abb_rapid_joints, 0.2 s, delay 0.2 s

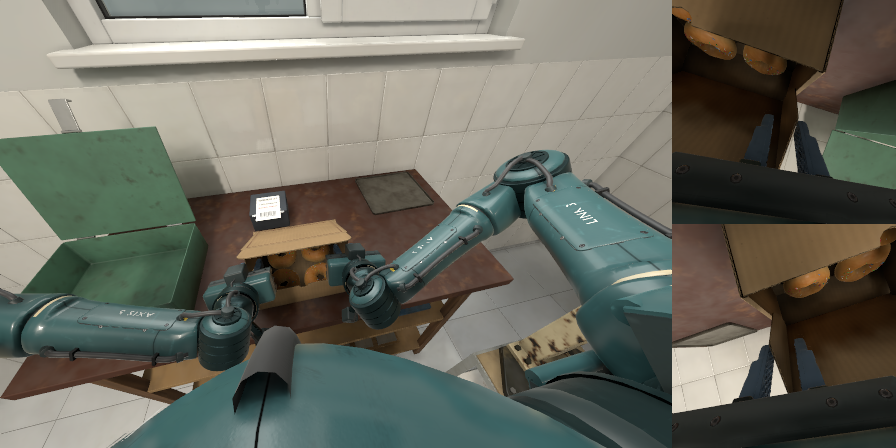R joints 83 31 -123 132 2 -95 124, 432 -112 135, 88 -1 -48, 5 100 8, 26. L joints 70 35 -110 132 -3 -96 111, 428 102 137, 88 0 -48, -4 100 -7, 26. Torso joints 485. Base. Head -13 45. Camera 109 -18 556, 69 -16 -71, -22 -97 0
T_ROB_R: MoveAbsJ [82.8,31.3,-123.1,131.9,2.4,-95.1,123.6], vmax, fine, tool0;
T_ROB_R: g_MoveTo 25.9;
T_ROB_L: MoveAbsJ [70.4,34.7,-110.5,132.0,-3.1,-96.2,111.1], vmax, fine, tool0;
T_ROB_L: g_MoveTo 25.7;
Set_torso [485.1];
Set_base [0.0,0.0,0.0];
Set_head [-12.9,44.9];

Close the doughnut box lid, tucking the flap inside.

T_ROB_R: MoveAbsJ [84.4,35.9,-125.9,139.9,1.2,-94.1,124.5], vmax, fine, tool0;
T_ROB_R: g_MoveTo 30.0;
T_ROB_L: MoveAbsJ [73.2,42.5,-111.4,140.6,2.0,-94.2,107.6], vmax, fine, tool0;
Set_base [0.0,-0.3,0.0];
